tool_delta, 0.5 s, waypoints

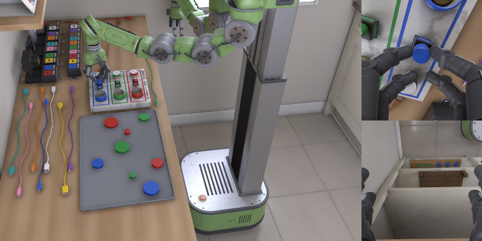R 5 1161 2058, 0 100 0, 17 0 -98, 126, tips 18 -74 147, 18 74 147, -18 74 147, -18 -74 147. L -334 1089 1503, 0 100 -1, -87 0 -49, 17, tips 19 16 147, 18 -18 147, -18 -12 146, -18 13 145. Base. Camera 1157, 2 66 75, 100 -3 0

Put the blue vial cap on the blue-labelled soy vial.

R500500500500500500500 L505488501500500604485t500497499i500505499m500500500r500501501 B500500500
